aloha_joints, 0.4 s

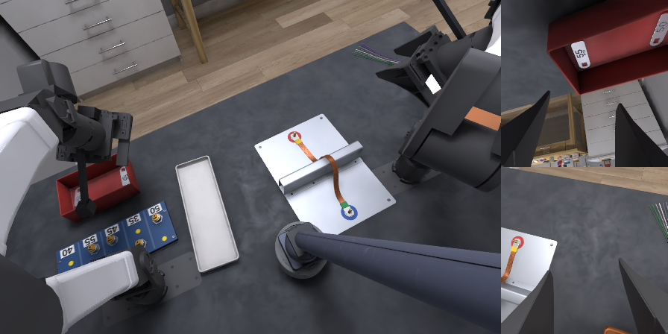R joints -59 -42 137 82 52 93, 235 -320 162, 56 27 -78, 47 -88 3, 75. L joints 6 -22 130 42 93 -22, 319 298 98, 50 0 -87, 40 89 23, 75. Camera -98 88 583, 48 -11 -87, -39 -92 -10
[0.104, -0.380, 2.274, 0.732, 1.618, -0.390, 1.00, -1.035, -0.740, 2.383, 1.426, 0.901, 1.631, 1.00]

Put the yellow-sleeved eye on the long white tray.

[0.141, -0.370, 2.262, 0.745, 1.633, -0.343, 0.56, -1.015, -0.753, 2.384, 1.426, 0.912, 1.609, 0.56]
